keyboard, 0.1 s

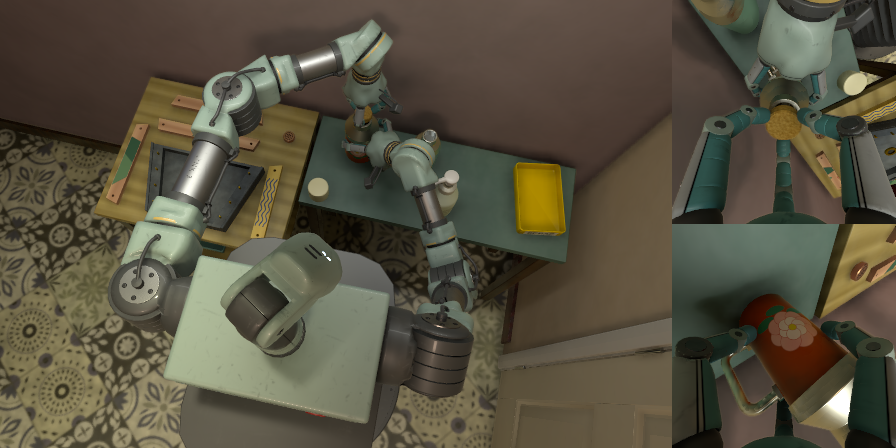R 59 1171 608, -41 72 56, -43 -69 58, 82, tips 0 -42 145, 46 28 146, -44 25 146. L 50 1039 621, 0 100 0, -25 0 -97, 35, tips 0 25 146, 22 -13 146, -22 -14 146. Base. Camera 1238, -1 95 31, 100 1 0

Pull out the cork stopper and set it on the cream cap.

R> r1 x15 L> r2 x15
